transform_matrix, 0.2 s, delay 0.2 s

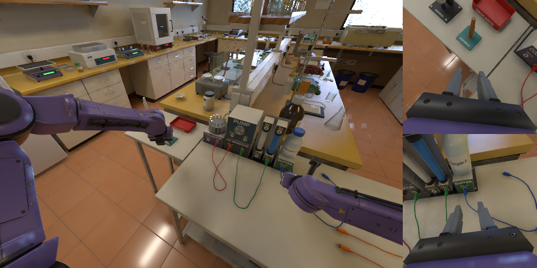R 545 -244 919, 73 -18 -66, -23 -97 1, 36. L 609 314 935, 46 13 -88, 29 -96 0, 36. Base. Camera 132 20 1422, 75 18 -64, 24 -97 0
right matrix: 0.641 -0.228 0.733 0.545 -0.141 -0.974 -0.179 -0.244 0.754 0.012 -0.656 0.919; gripper: 0.036
left matrix: 0.842 0.286 0.458 0.609 0.252 -0.958 0.134 0.314 0.477 0.003 -0.879 0.935; gripper: 0.036
base: 0.000 0.000 0.000

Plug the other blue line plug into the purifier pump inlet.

right matrix: 0.874 0.053 0.484 0.540 0.051 -0.999 0.017 -0.305 0.484 0.010 -0.875 0.943
left matrix: 0.841 0.286 0.458 0.609 0.252 -0.958 0.135 0.314 0.478 0.002 -0.878 0.935
